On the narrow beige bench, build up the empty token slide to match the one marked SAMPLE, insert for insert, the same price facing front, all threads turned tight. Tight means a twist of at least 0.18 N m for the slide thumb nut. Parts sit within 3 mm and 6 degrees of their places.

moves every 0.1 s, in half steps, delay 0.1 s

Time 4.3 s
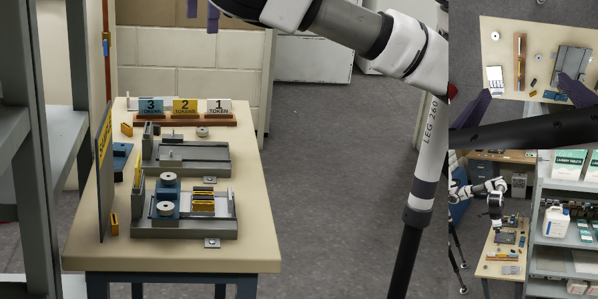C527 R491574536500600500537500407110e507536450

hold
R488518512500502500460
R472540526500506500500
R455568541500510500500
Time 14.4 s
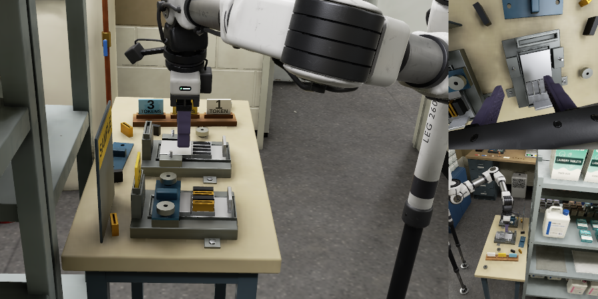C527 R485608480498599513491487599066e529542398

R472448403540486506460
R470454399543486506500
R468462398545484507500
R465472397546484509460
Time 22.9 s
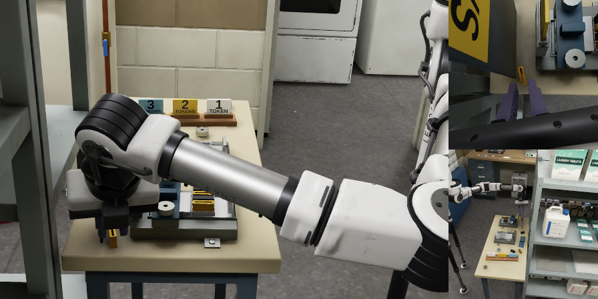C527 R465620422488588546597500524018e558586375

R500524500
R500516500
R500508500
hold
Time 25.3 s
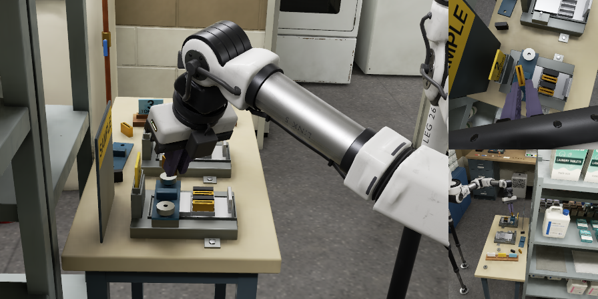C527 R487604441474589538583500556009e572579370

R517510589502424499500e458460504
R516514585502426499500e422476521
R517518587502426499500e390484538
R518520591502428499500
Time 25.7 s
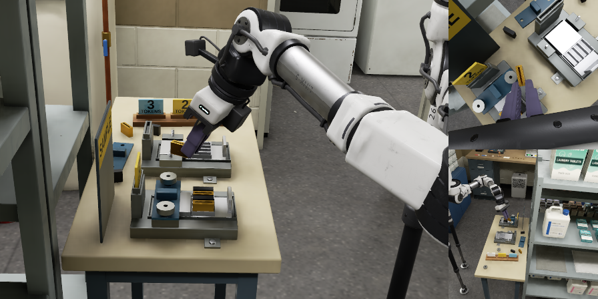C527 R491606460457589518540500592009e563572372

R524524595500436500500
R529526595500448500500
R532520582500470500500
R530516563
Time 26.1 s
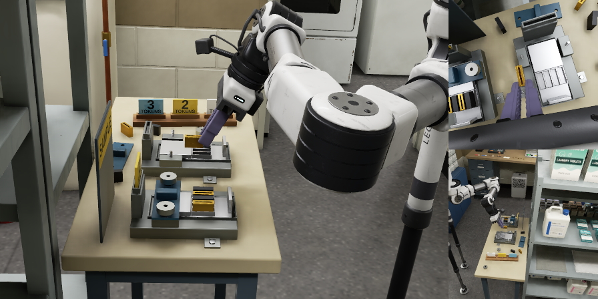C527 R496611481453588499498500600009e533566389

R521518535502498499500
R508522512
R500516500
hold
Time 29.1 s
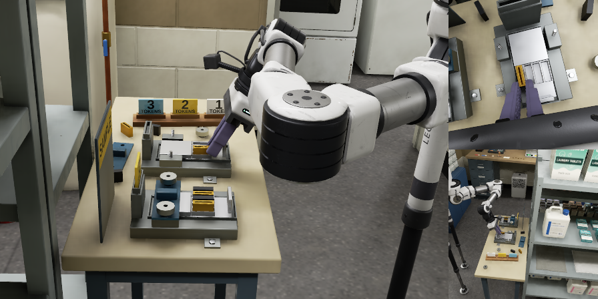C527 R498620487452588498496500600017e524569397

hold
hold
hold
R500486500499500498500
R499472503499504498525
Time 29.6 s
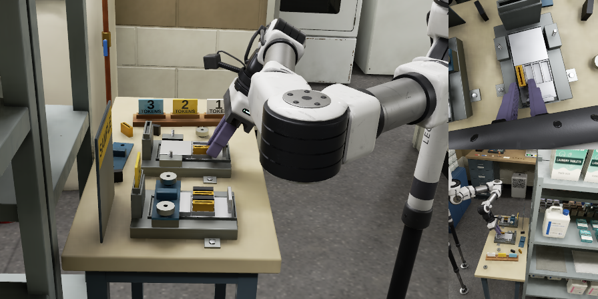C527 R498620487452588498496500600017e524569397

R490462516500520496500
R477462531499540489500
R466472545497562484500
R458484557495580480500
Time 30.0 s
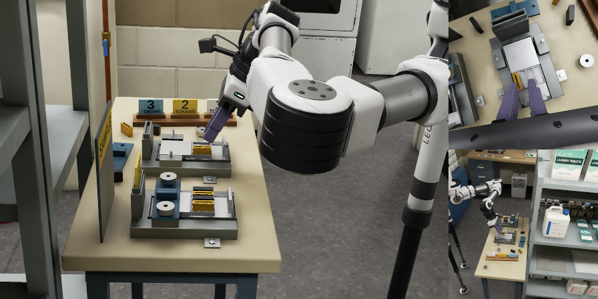C527 R496612490457590505511500599018e524566397

R455494561492588482500
R455500561488590484500
R456504558484590485500e454510566
R456508556483590488500
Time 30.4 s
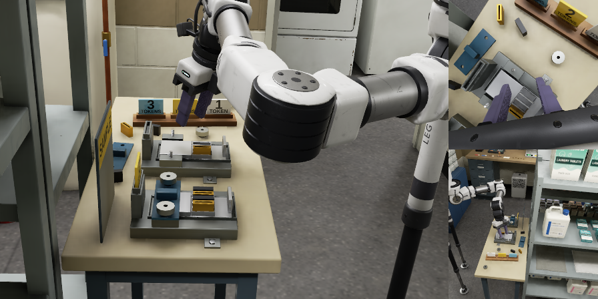C527 R487610503479596519568501574042e519565404

R454512553481588491500
R453514551480588494500
R454518548479586497500
R457522545480578500500
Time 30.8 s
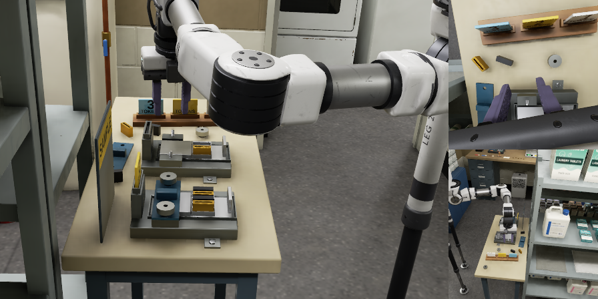C527 R477612515498599512599500516042e508565423

R467524533486560502500
R477524522491540504500
R487522510495520504500
R496518502
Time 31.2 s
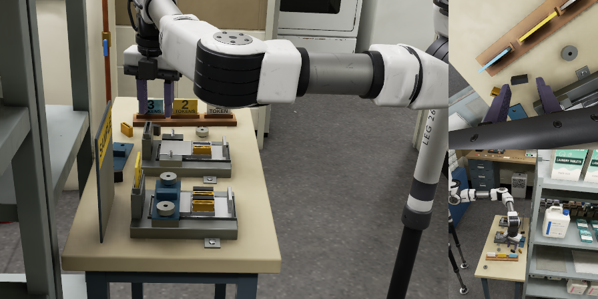C527 R469617522501600501596499471042e503564439

R500510500
R500504500
hold
hold
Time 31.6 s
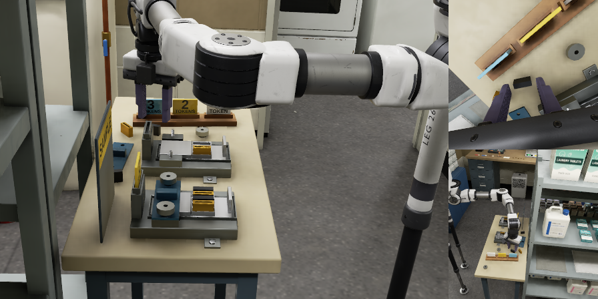C527 R469620523500600500595500468042e503565439

R497512499500502500500
R496524500
R498528501
R500522500
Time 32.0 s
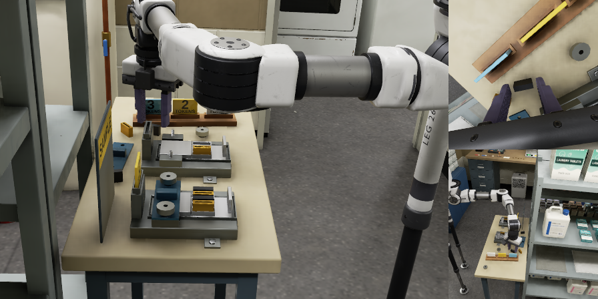C527 R468623522500600500595500467042e503567439

R500510500
hold
R500500500500500500478
hold
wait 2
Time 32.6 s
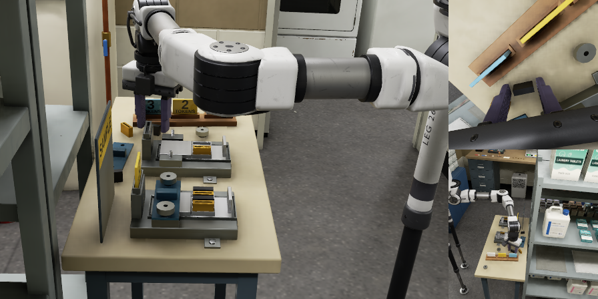C527 R468625522500600500595500467042e503568439

hold
hold
hold
hold
R500490500
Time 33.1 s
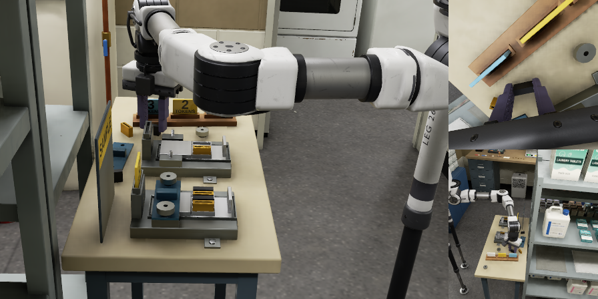C527 R468625522500600500595500467031e503568439

R502478499
R508462489500496500500
R519452475500492500500
R537448452500484500500e516480444
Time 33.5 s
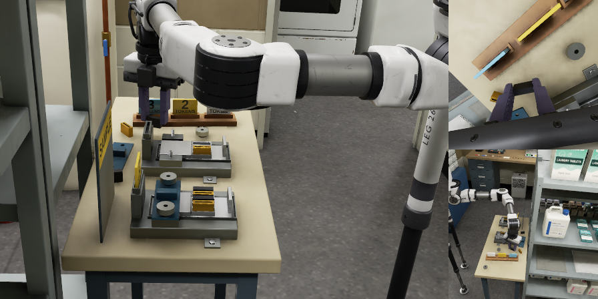C527 R470619521500600500595500469031e503566438

R553448433502478499500e522486425
R561458423501474497500e531484415
R566470420499472498500e537484414
R568486419499472498500
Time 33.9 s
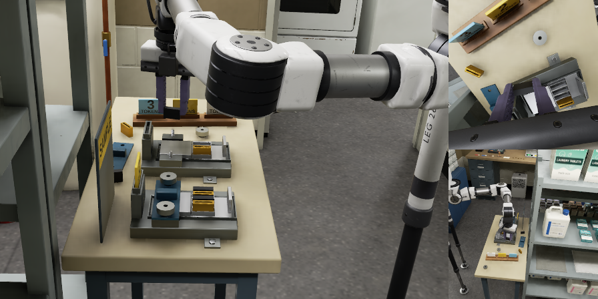C527 R481610507500600501599500486031e508561423

R563500422499474498500
R549518440499480498500
R531532463499488498500
R514536482
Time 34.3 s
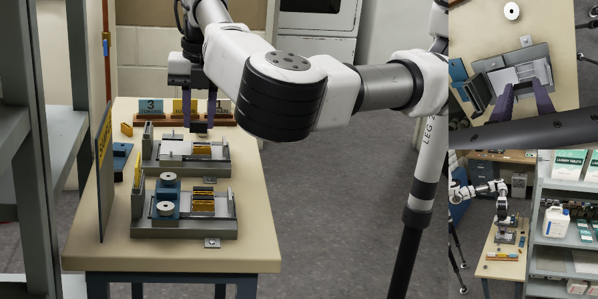C527 R493611492500600500600500502031e517561406

R505530496
R502516499
hold
hold
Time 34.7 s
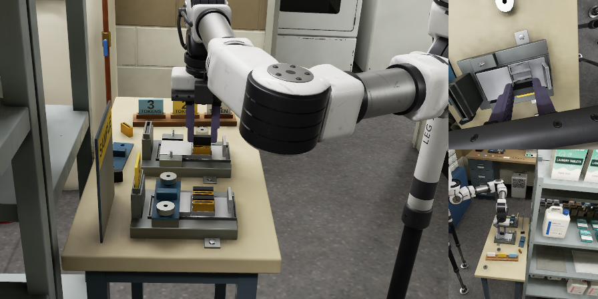C527 R494616491500600500600500503031e519564404

R500502500
R500504500498500501500
R500508500
R500508500
R500510500
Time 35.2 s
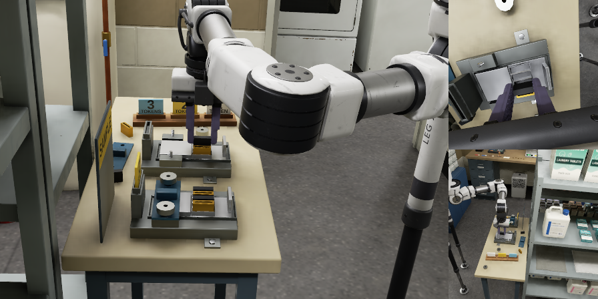C527 R494617491500600499600500503031e519564404

R500510500
R500510500
R500508500
R500506500
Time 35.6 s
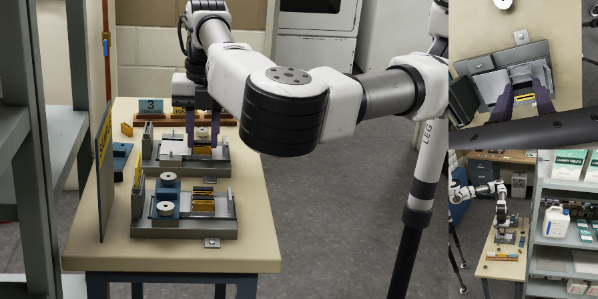C527 R494619491500600499600500503031e519565404

R500504500
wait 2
R500502500500500500510
R500502500500500500508
hold
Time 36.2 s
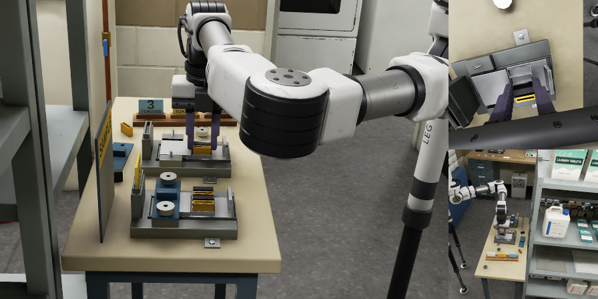C527 R494620491500600499600500503031e519565404

hold
hold
hold
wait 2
R500484500
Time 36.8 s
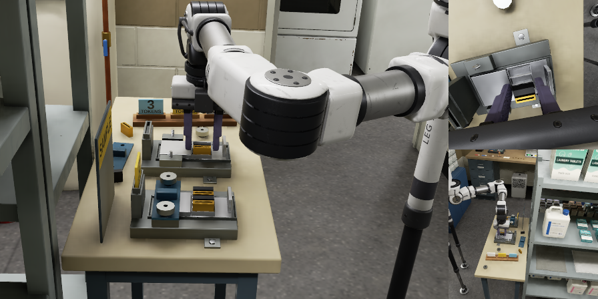C527 R494620491500600499600500503039e519565404

R497466504500502500503
R482450513500512500500
R464444528500526500500
R435458550500544500500
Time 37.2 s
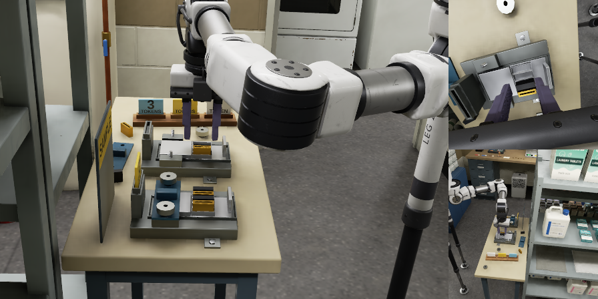C527 R493613492500600500600500500039e518562406

R414482567500560500500
R404504574500568500500
R402518574501568502500
R408530572501564502500
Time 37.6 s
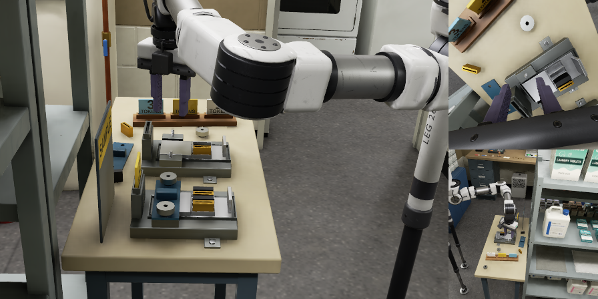C527 R476608505501600500592499460042e509560422

R417538563501558502500
R438542547501544502500
R461540529501528502500
R481530516501514502500
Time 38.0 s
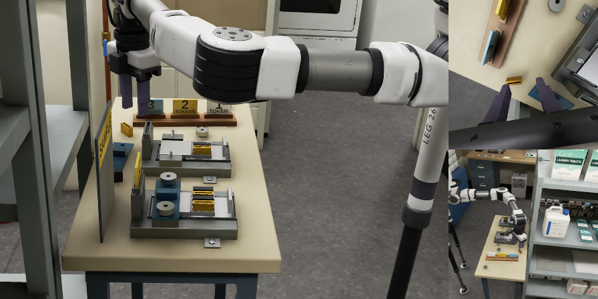C527 R459615518501600500567499426042e503564440

R493522503
R500512500
R500504500
hold
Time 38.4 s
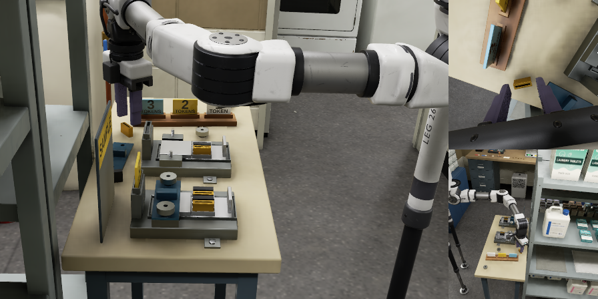C527 R456620520500600500563500422042e503566443

hold
R498512501
R496524500e497518504
R496528500e499520503
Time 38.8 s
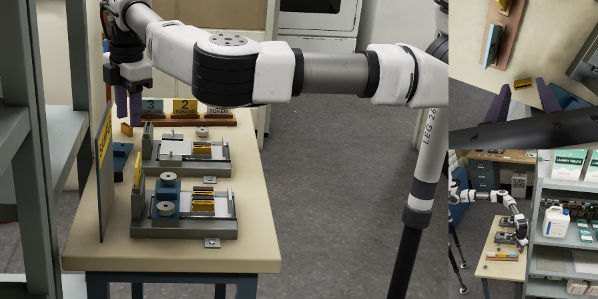C527 R456621520500600500563500422042e503566443

R500522500e499514503
R500512500498500501500
hold
hold
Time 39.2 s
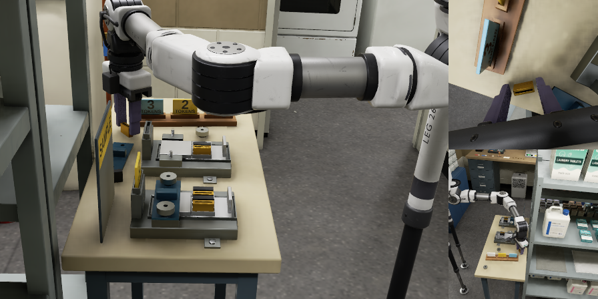C527 R456625521500600500563500422042e502569444

R500500500500500500478
hold
hold
hold
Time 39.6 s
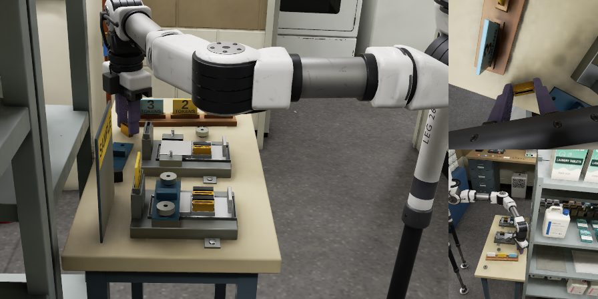C527 R456625521500600500563500422032e502569444

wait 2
R499490498
R503478496
R515460489500490500500
R532448478500478500500
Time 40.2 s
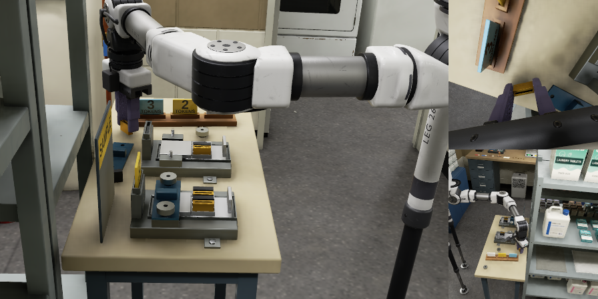C527 R456623520500600500563500422031e503568443

R557444462500460500500
R581448447500442500500
R594460436500434500500
R597472433499432498500
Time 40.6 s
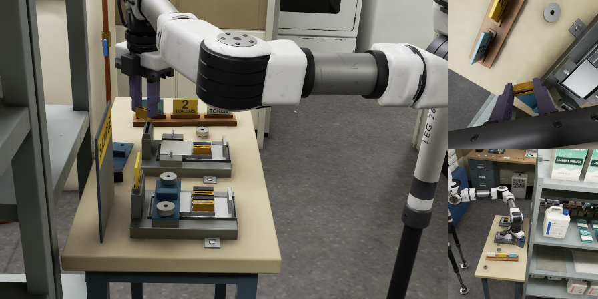C527 R468612512499600500582501443031e506563431

R596486435501432497500
R591500440501436497500
R571516454499452498500e531510444
R546530470498468496500
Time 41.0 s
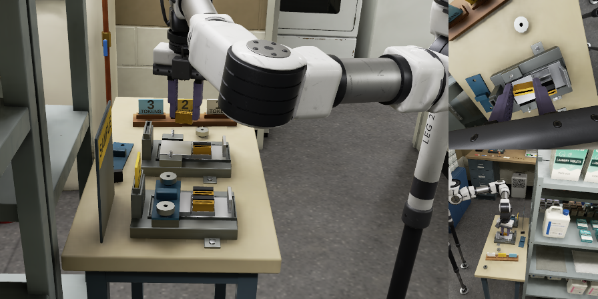C527 R488609498499600500599501489031e514560412

R523536487
R507530497
R502516499500500500500
hold
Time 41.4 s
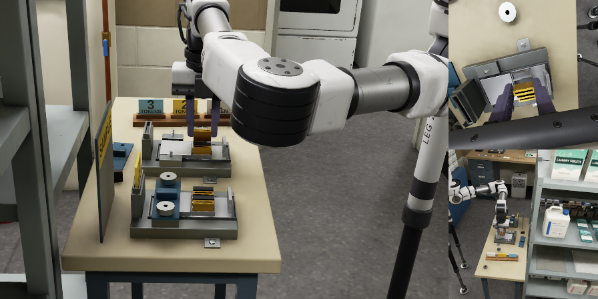C527 R494615494500600499600500503031e516564408

hold
hold
R501502502500498500500
R499504503
R499506503501498502500
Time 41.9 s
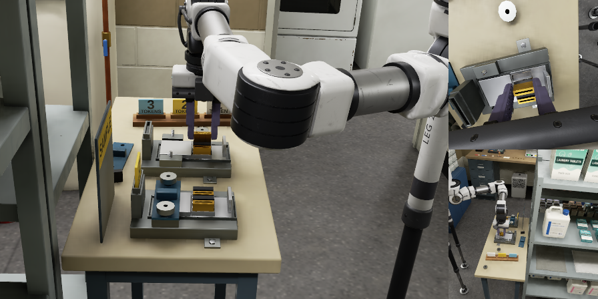C527 R494616494500600499600500504031e516564408

R500508500
R502510499
R500510500
R500510500
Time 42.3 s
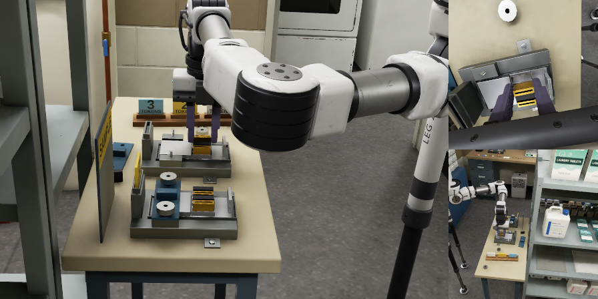C527 R494618495499600499600501505031e516565408

R500510500
R500506500
hold
hold
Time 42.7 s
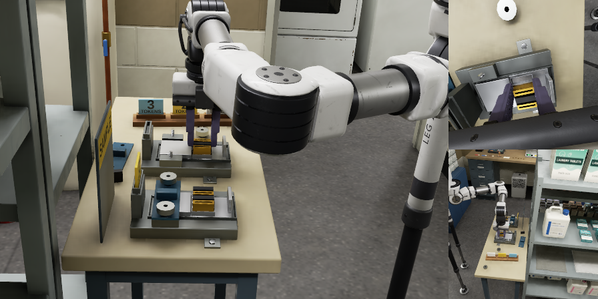C527 R494620494499600499600501505031e516566408

R500502500500500500510
R500502500500500500508
hold
hold
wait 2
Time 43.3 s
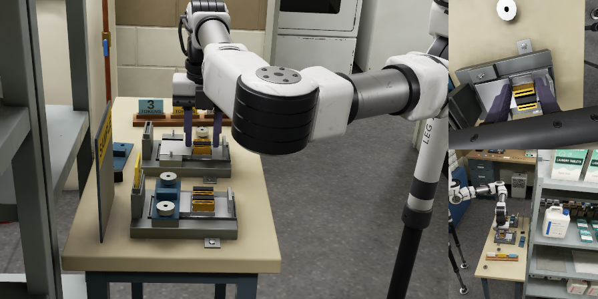C527 R494620494499600499600501505039e516566408

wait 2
R500484500
R496466497500500500503
R479448488497496499500
R454438473495490498500
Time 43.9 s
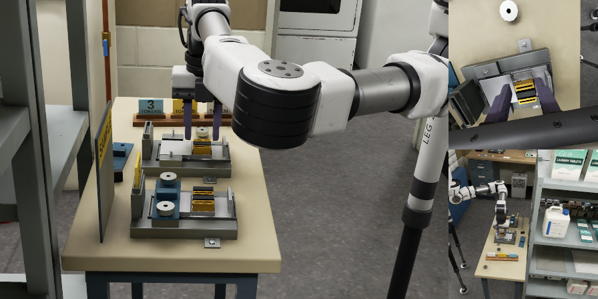C527 R493615494499600499600501505039e517564407

R428442459495486498500
R410456445493482499500
R400476437490480498500e503462505
R397498436490478498500e496466515
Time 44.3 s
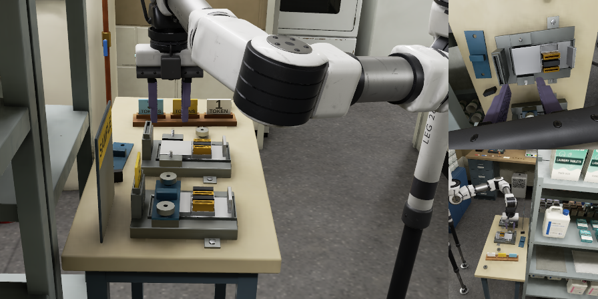C527 R477604484501600495599500517042e517557408

R405530443491480500500e491490518
R421558453493484499500e486516518
R451568470496490500500e489530510
R478562486496496502500e493532503
